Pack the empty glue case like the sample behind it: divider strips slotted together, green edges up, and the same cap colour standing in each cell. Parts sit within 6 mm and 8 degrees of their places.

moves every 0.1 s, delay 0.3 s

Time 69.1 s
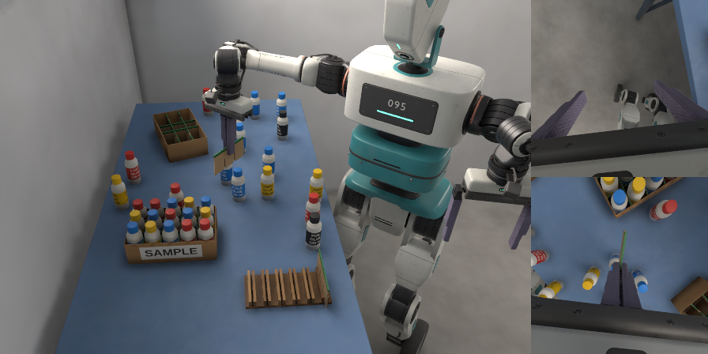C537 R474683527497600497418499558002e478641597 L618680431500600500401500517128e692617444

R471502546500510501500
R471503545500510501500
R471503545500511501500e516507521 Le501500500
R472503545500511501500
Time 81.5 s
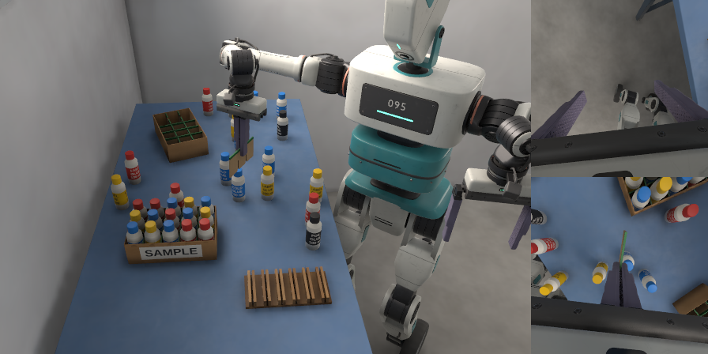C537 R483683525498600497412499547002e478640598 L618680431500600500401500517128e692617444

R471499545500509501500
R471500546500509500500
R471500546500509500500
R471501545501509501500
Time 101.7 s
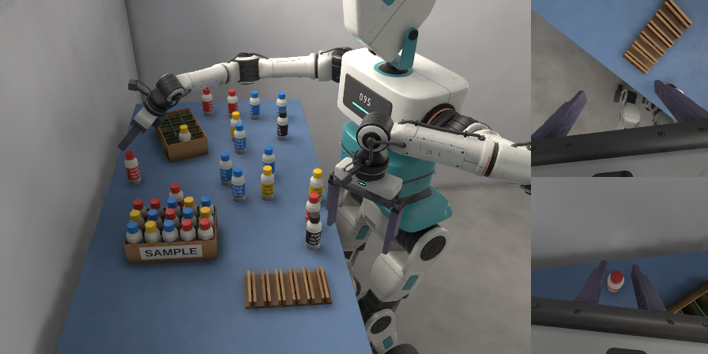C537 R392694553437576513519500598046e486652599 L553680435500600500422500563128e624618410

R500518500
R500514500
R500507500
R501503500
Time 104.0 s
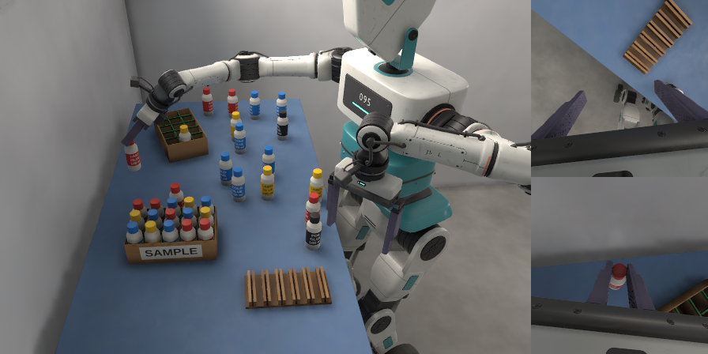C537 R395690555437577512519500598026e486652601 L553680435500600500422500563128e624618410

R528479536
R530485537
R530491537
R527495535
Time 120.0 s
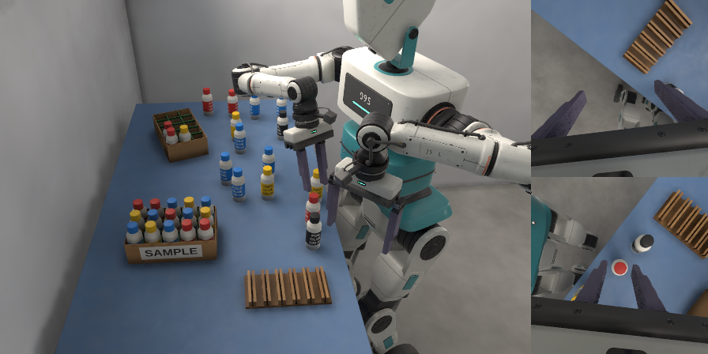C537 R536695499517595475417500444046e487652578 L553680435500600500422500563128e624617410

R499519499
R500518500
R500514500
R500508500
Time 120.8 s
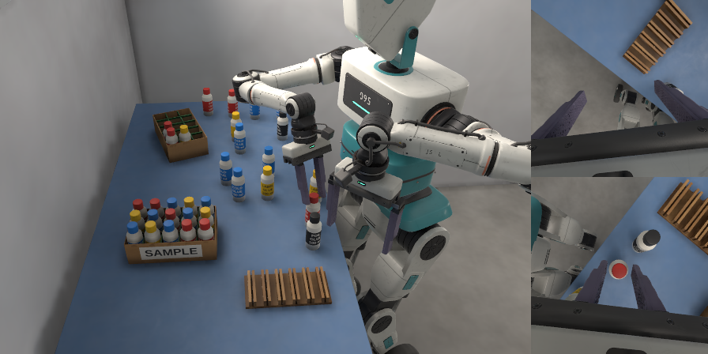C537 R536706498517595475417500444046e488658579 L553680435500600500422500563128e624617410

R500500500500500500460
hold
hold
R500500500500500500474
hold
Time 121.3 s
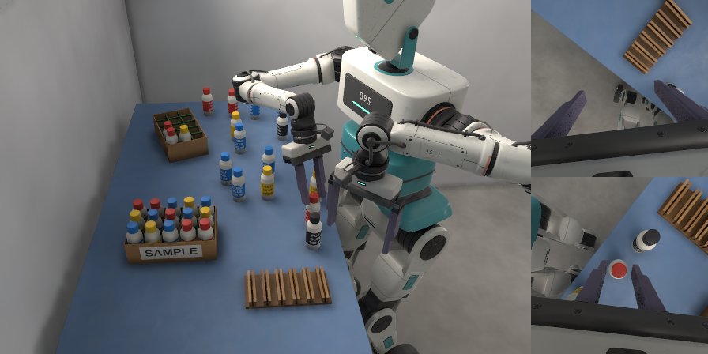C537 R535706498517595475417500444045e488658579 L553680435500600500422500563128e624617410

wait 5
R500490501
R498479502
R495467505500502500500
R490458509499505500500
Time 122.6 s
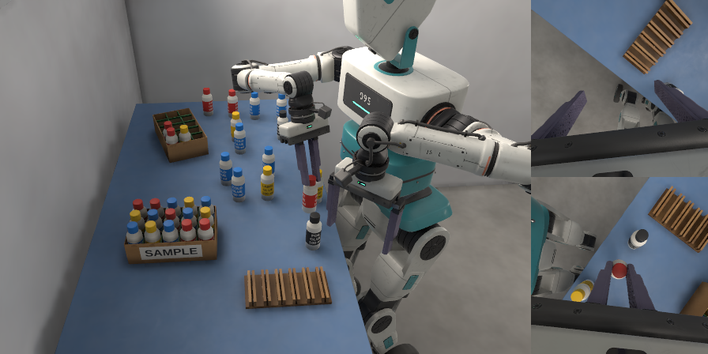C537 R532690502516595473414500449026e486651581 L553680435500600500422500563128e624617410

R464481535501517500500
R462487537501518500500
R462491538500518500500
R461495539500518500500
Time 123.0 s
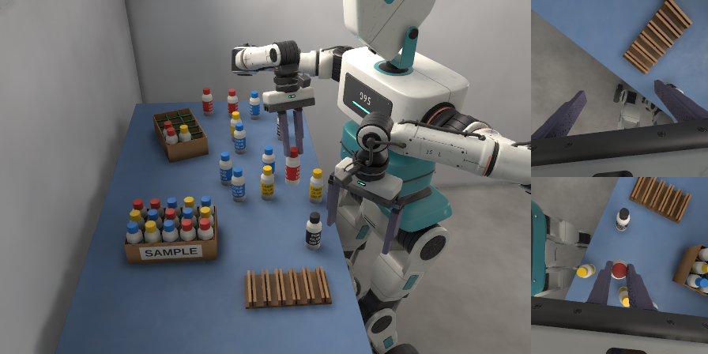C537 R519676515510595470405500468026e486644595 L553680435500600500422500563128e624617410

R461497538501517500500
R461499538501518500500
R461500539501518500500
R461500539501518500500
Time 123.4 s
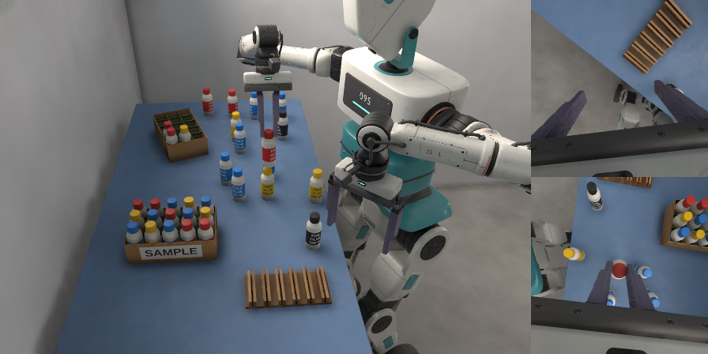C537 R502673532502595468400500495026e490644616 L553680435500600500422500563128e624617410

R460500539500518500500
R460500539500518501500
R461499539501518501500
R461499539501519500500
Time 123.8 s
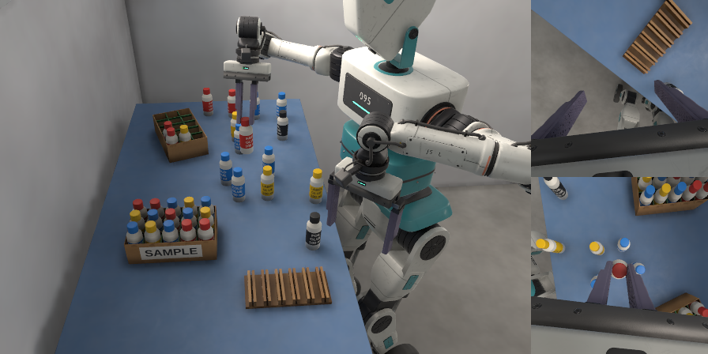C537 R484672549494595470403501523026e497645632 L553680435500600500422500563128e624617410

R461500539500519500500
R461500539500518501500
R461499539501518501500
R462499539501518500500
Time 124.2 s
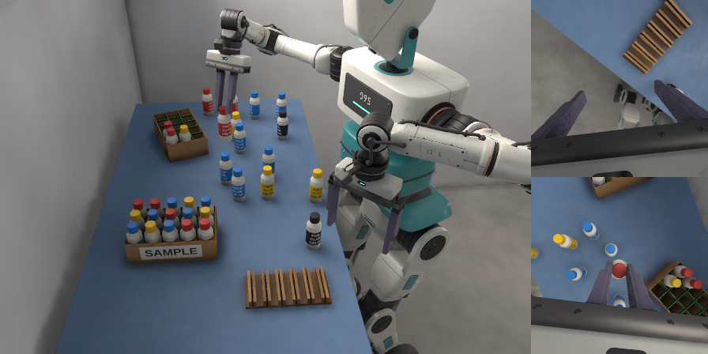C537 R467672566486595473413501549026e505645642 L553680435500600500422500563128e624617410

R462500539501518501500
R461500540501518501500
R461500540500518501500e499496499 Le500500501
R461500539500518501500
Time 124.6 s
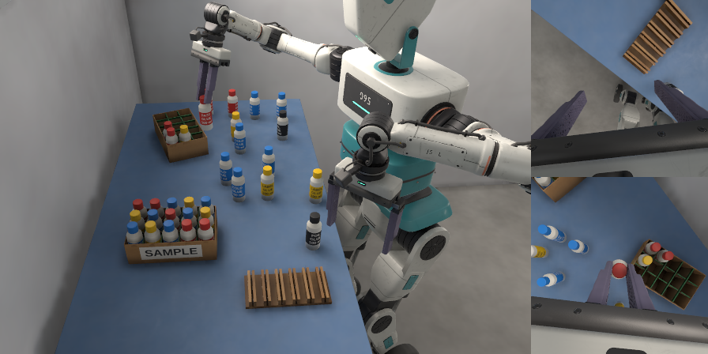C537 R450672584479595478429501571026e508645646 L553680435500600500422500563128e624617410

R462499538501518501500
R466499534501516501500
R473499527500513501500
R482499518500509501500
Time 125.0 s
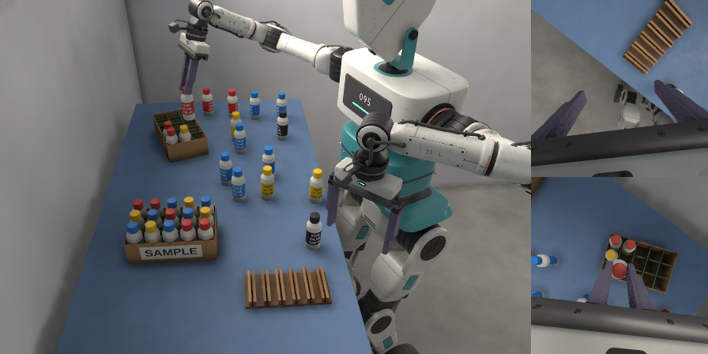C537 R433673602474595485452501587026e508644646 L553680435500600500422500563128e624617411

R491498508
R497498501501501501500
hold
hold
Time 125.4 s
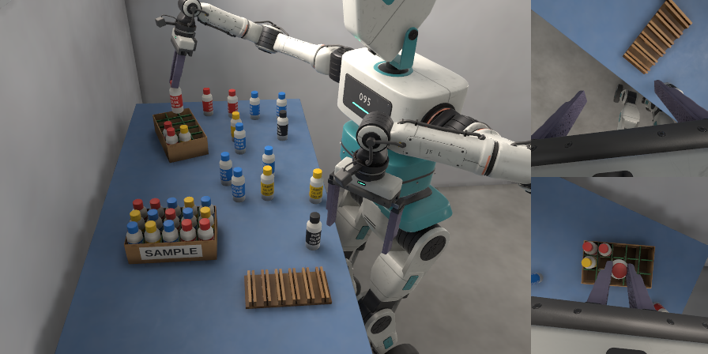C537 R423673613472595490467501595026e505643642 L553680435500600500422500563128e624617411

R500500499
hold
R500500499
hold
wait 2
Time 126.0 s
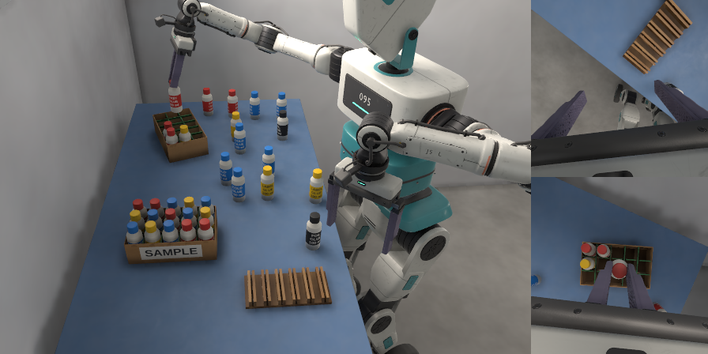C537 R422672612471595490467500595026e504643641 L553680435500600500422500563128e624617411

R500507499
R500516500
R500525501
R500529501
R500525500
R501518499
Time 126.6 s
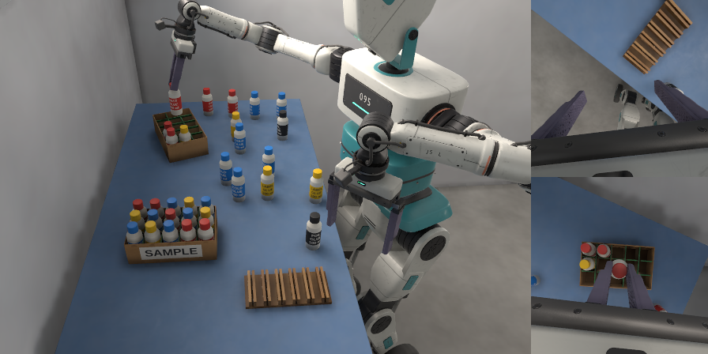C537 R422676612471595490467500595026e505644642 L553680435500600500422500563128e624617411

R501514500
R500513500
R500518500
R500524500
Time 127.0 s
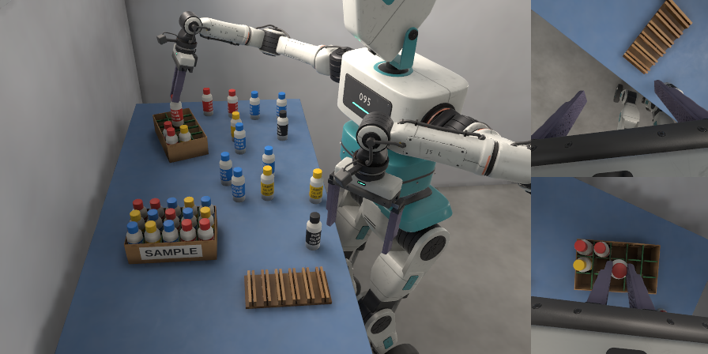C537 R422687612471595490467500595026e508647645 L553680435500600500422500563128e624617411

R500527501
R500526501
R500519500
R500512499500500500510
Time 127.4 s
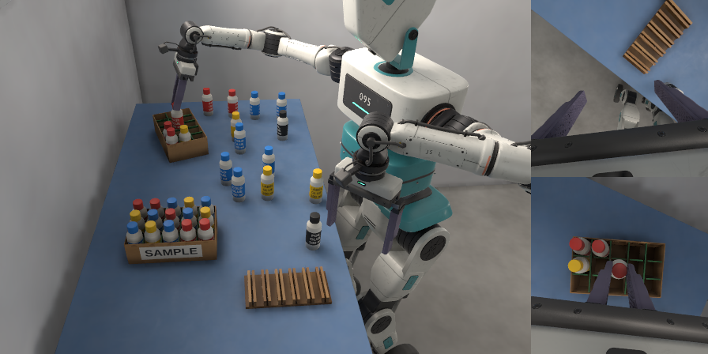C537 R422695612471595490468500595026e509649646 L553680435500600500422500563128e624617411

R501505499500500500507
R501502500
hold
hold
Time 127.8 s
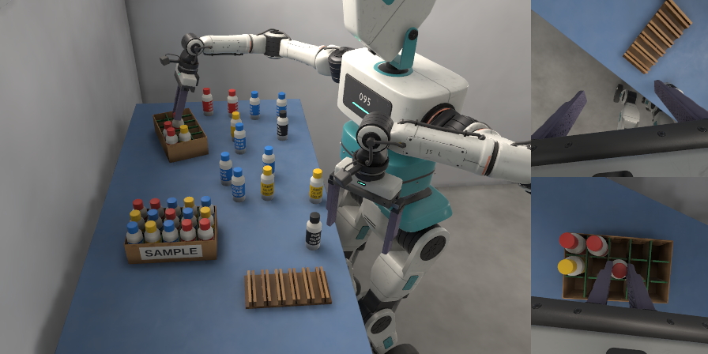C537 R422704612471595490468500595026e510650647 L553680435500600500422500563128e624617411

hold
hold
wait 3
R500499500
hold
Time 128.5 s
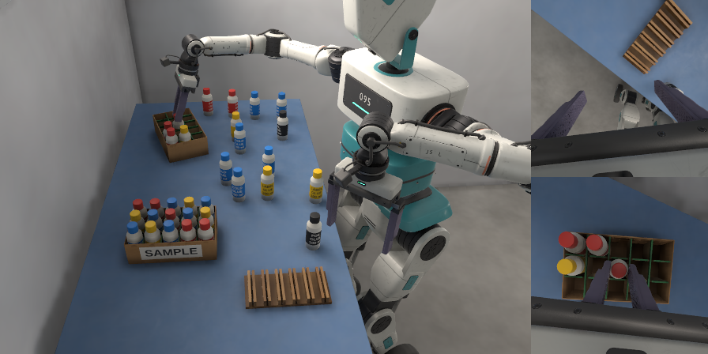C537 R422705612471595490468500595033e510651648 L553680435500600500422500563128e624617411

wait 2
R500492501
R501483499
R507476490500500499500
R514474479501500498513
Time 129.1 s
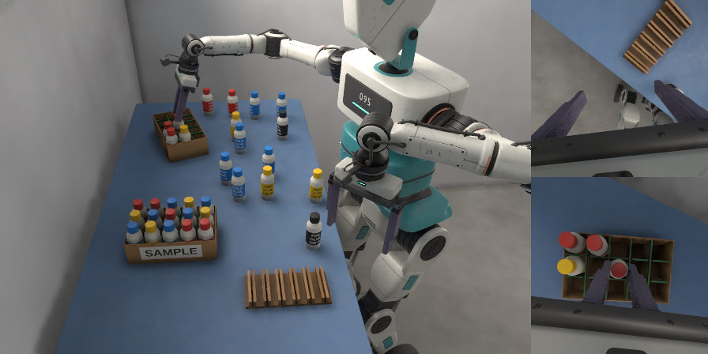C537 R422705612471595490468500595033e510650648 L553680435500600500422500563128e624617411

R522483469501500497500
R528495461501500496500
R530500458501500495500e491497492
R530501458502500495500
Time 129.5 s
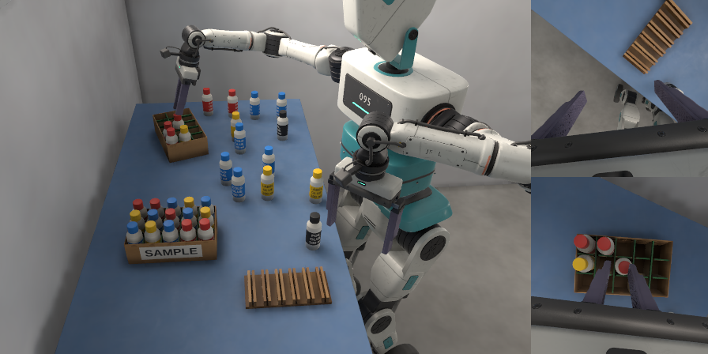C537 R425695608472596491468500595033e509649647 L553680435500600500422500563128e624617411

R530501458501500495500
R530501458501500495500
R530501458501500495500
R530501458501500495500
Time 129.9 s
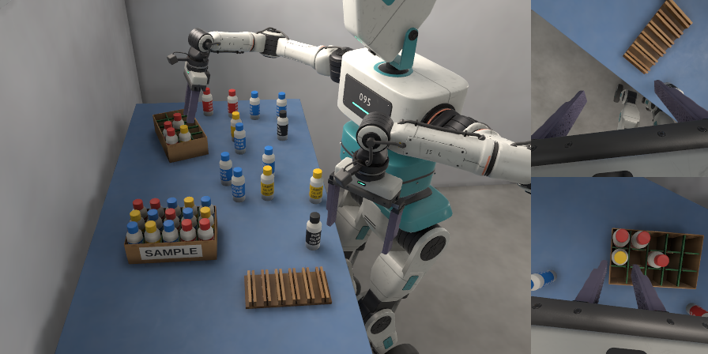C537 R438694590478597493468499595046e506648644 L553680435500600500422500563128e624617411

R530501458501500495500
R530501458501499495500
R530501458501499495500
R530501458502500495500e484497469
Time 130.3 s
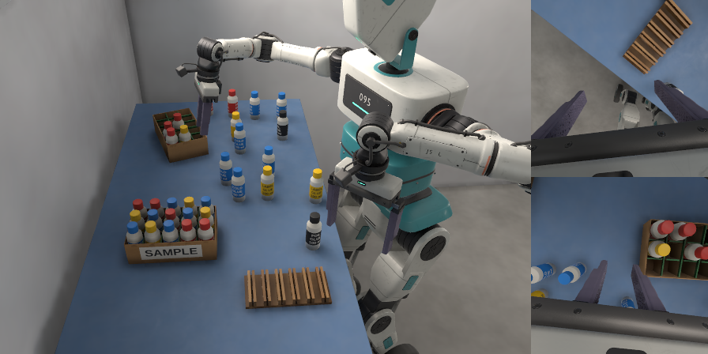C537 R451694571485599495468500595046e500650636 L553680435500600500422500563128e624617411

R530501458502500495500e485488468
R529501458501500496500e487484469
R528501461501500496500e489491469
R526501464500500496500e490497468
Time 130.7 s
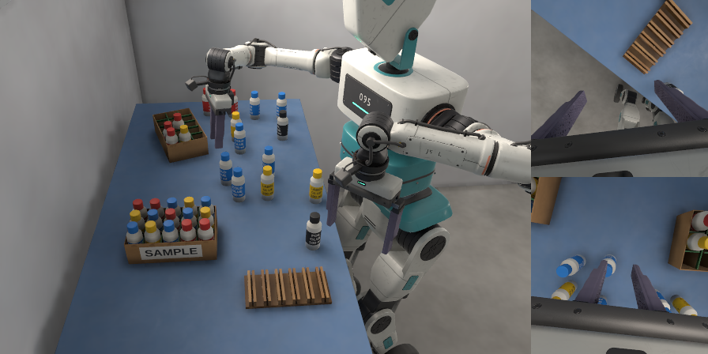C537 R465695553492600498467500595046e492650623 L553680435500600500422500563128e624617411

R521502472500500496500e494494475 Le501500500
R513502481e497489483
R507501491500500499500e499493494
hold
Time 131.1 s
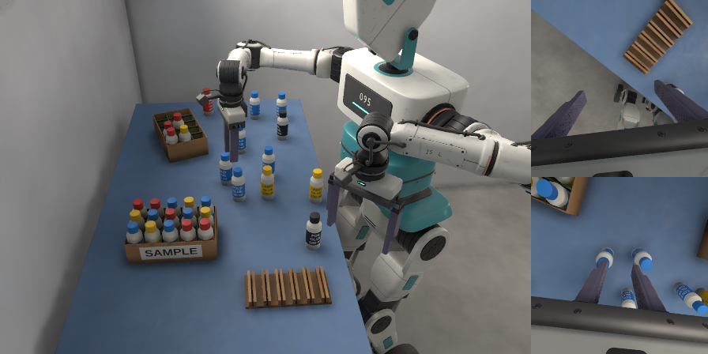C537 R477695535498600500468499595046e487645608 L553680435500600500422500563128e624617411

hold
hold
R499506499
R499512498
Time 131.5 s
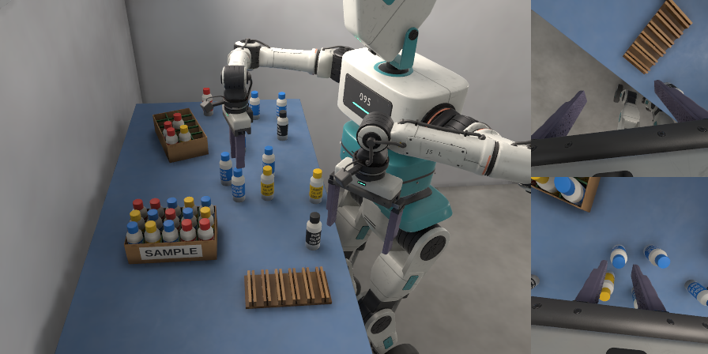C537 R481696530500600500468499595046e487642604 L553680435500600500422500563128e624617411

R499517499
R499520499
R499518500
R500514500
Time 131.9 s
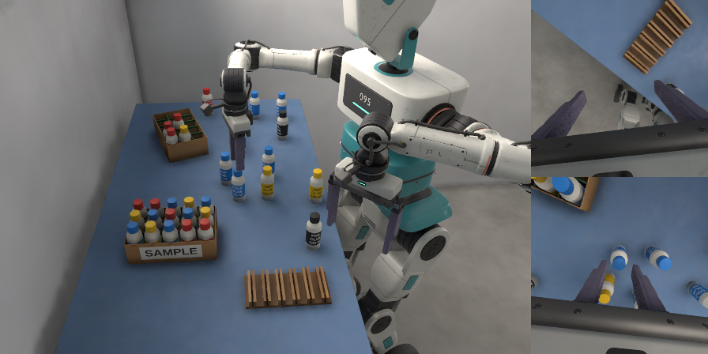C537 R481698530500600500468500595046e487644604 L553680435500600500422500563128e624617411

R500508500
hold
hold
R500500500500500500460
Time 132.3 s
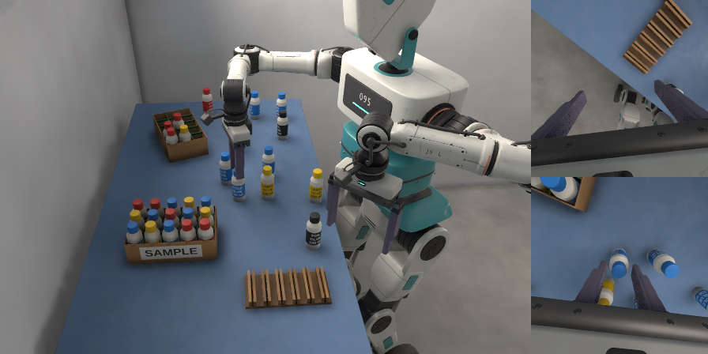C537 R481706530500600500468500595046e487647604 L553680435500600500422500563128e624617411

R500500500500500500460
R500500500500500500460
hold
R500500500500500500460
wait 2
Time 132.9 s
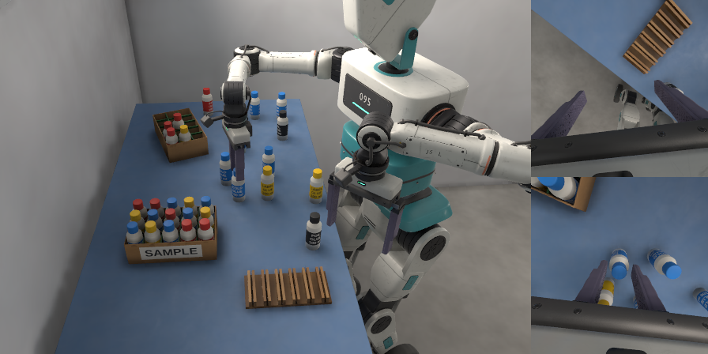C537 R480707530500600500468500595040e487648604 L553680435500600500422500563128e624617411

hold
R500490500
R500479500
R500465500
R500455501
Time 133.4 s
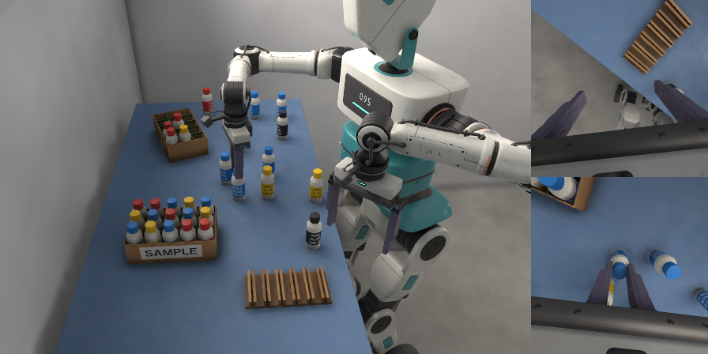C537 R481706530500600500468500595026e487648604 L553680435500600500422500563128e624617411

R498448503e503464501
R495449509e507455507
R488459521e510464517
R481472533e511479526
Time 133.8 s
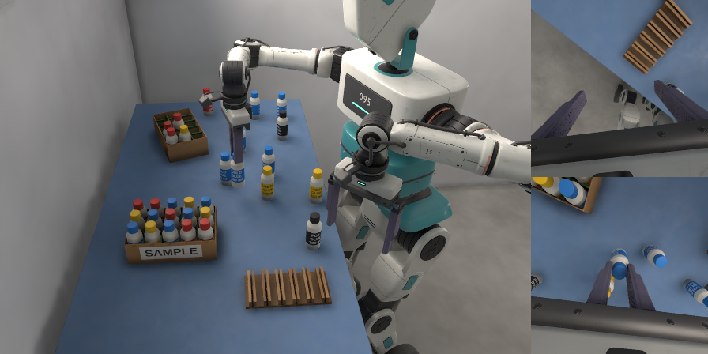C537 R480690530500600500467500595026e487641603 L553680435500600500422500563128e624617411

R475485542e510494532
R473495546e509504532
R473500547e510507531
R473501547
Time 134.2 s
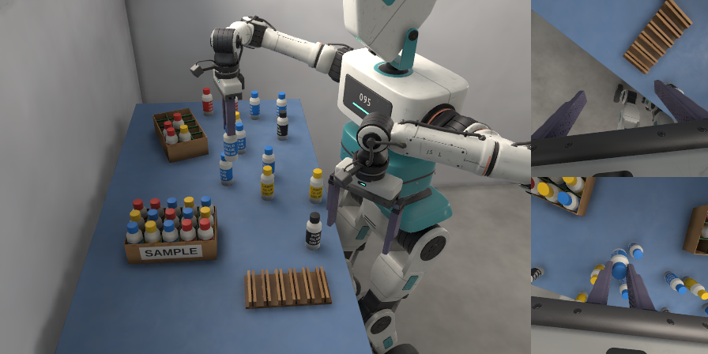C537 R474674541500600500468500595026e490626610 L553680435500600500422500563128e624617411

R473499547
R473499547
R473500547
R473500546
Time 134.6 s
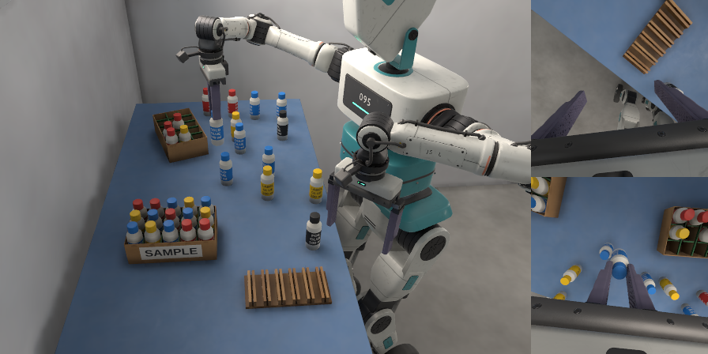C537 R462673562500600500468500595026e495629624 L553680435500600500422500563128e624617411

R474500545
R476500542
R481500532
R487499521
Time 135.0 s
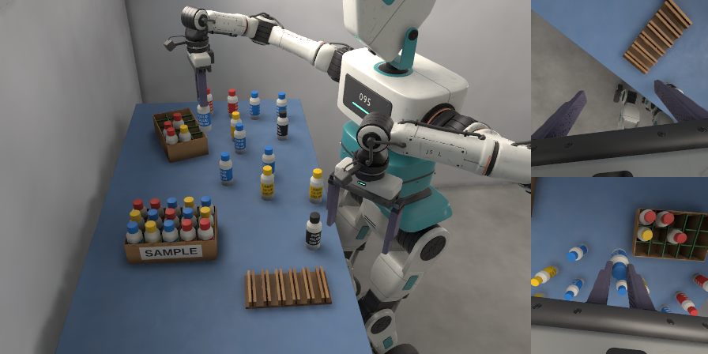C537 R450673583500600500468500595026e499632632 L553680435500600500422500563128e624617411

R493499510
hold
R500500500
hold
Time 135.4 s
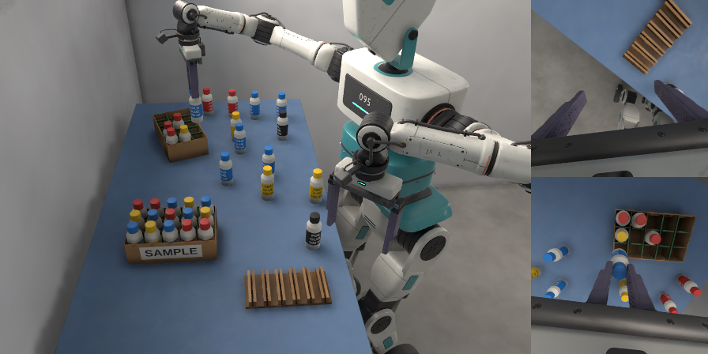C537 R443673596500600500468500595026e500633635 L553680435500600500422500563128e624617411

R500501500
R500507500
R501515500
R500524500
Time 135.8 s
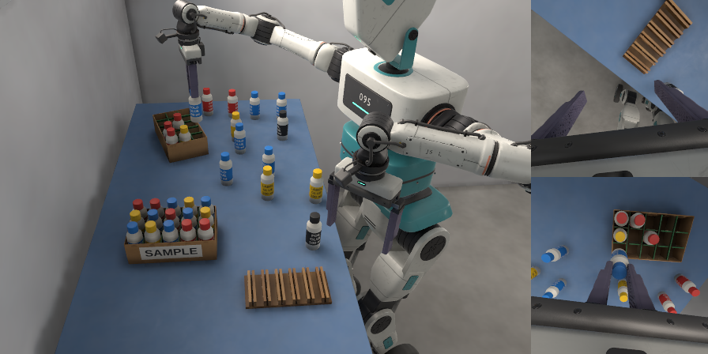C537 R442673596500600500468500595026e501633635 L553680435500600500422500563128e624617411

R500529500e503506506
R500525500
R500518500
R501514500
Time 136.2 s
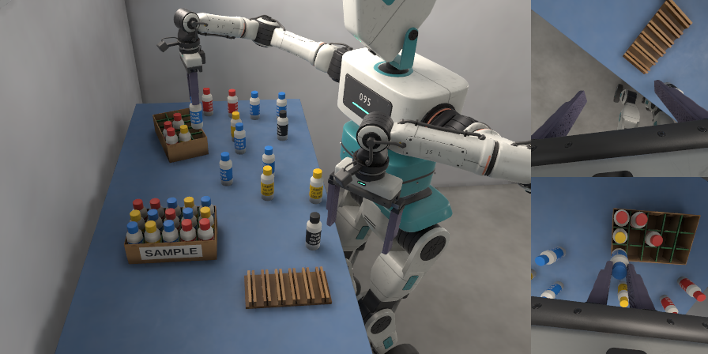C537 R442682596500600500468500595026e501635637 L553680435500600500422500563128e624617411

R501513500
R500518500
R500524500
R500527500
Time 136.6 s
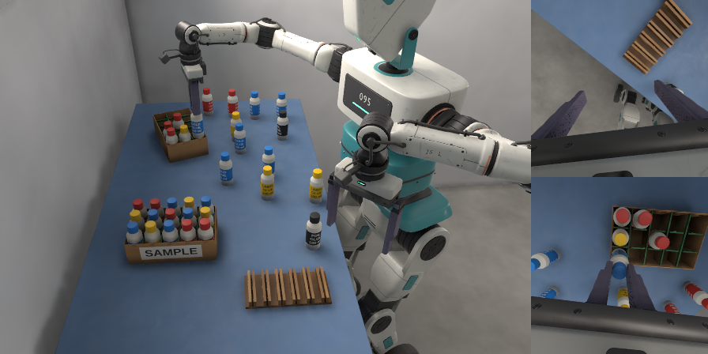C537 R443690596500600500468500595026e502638638 L553680435500600500422500563128e624617411

R500526500
R500520500
R500512500500500500510
R500505500500500500507
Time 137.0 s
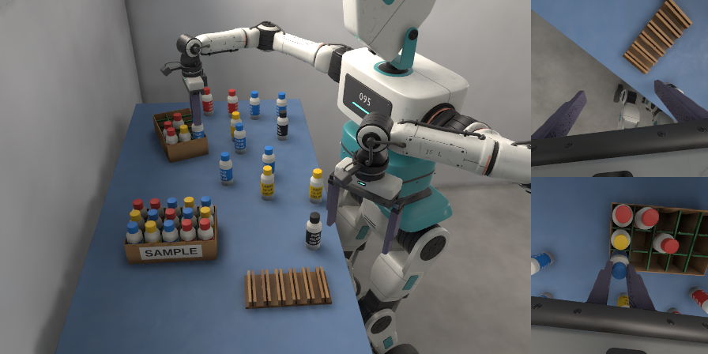C537 R443701596500600500468500595026e503641640 L553680435500600500422500563128e624617411

hold
hold
R500500500
hold
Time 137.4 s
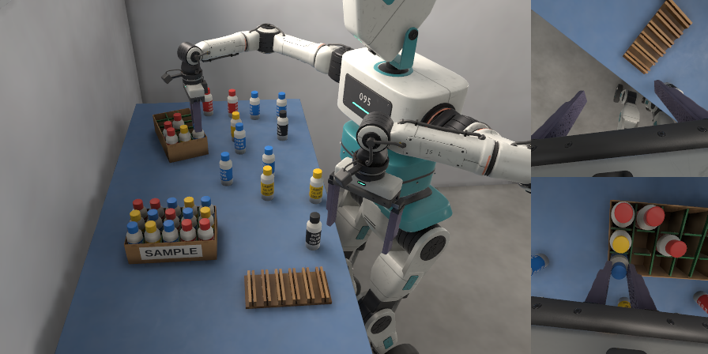C537 R442706596500600500468500595036e503642640 L553680435500600500422500563128e624617411

hold
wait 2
R500492500
R502483498
R508475491
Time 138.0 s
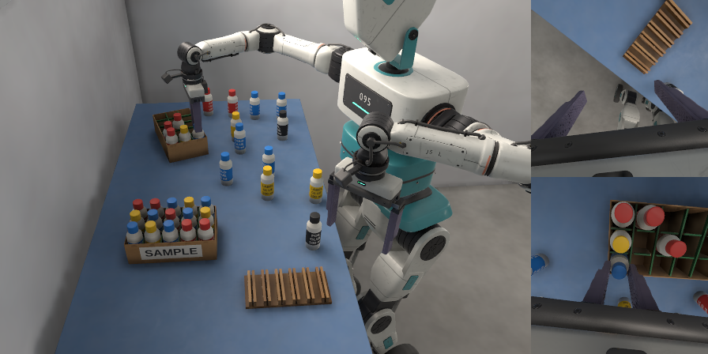C537 R442706596500600500468500595033e503642640 L553680435500600500422500563128e624617411

R516474483500500500513
R525483474
R532494467
R535499463e498496497
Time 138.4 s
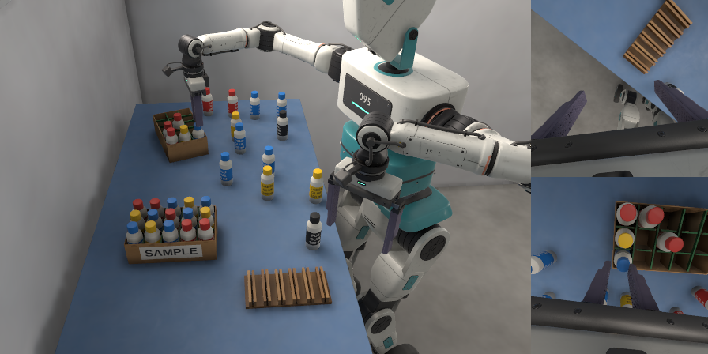C537 R445697593500600500468500595033e503641640 L553680435500600500422500563128e624617411

R535500463e496494494
R535500463
R535501463
R535501463
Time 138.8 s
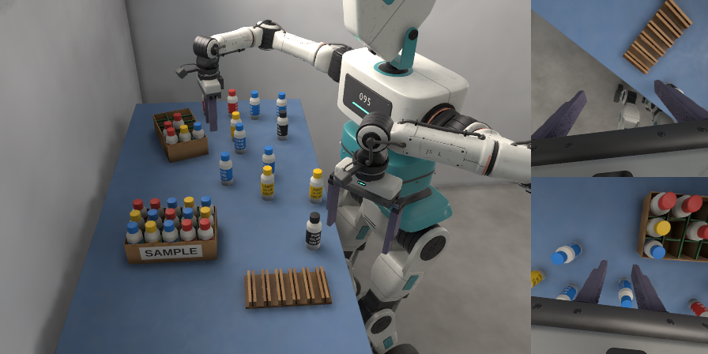C537 R459694578499600501468499595046e503639639 L553680435500600500422500563128e624617411

R536500463
R535500463
R535501463
R535501463e487491472
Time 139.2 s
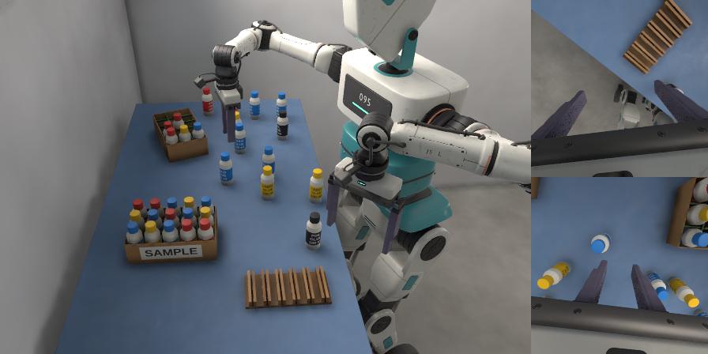C537 R475695562499600501468499595046e499637634 L553680435500600500422500563128e624617411

R535501464
R533501466
R530501468
R523502475
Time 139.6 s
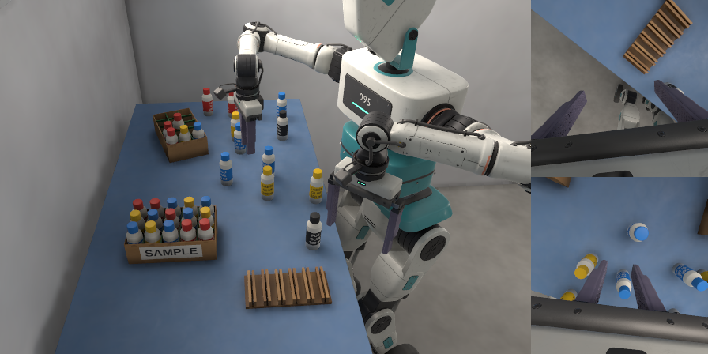C537 R490695546499600501468499595046e493635622 L553680435500600500422500563128e624617411

R516502484
R508501492
hold
hold
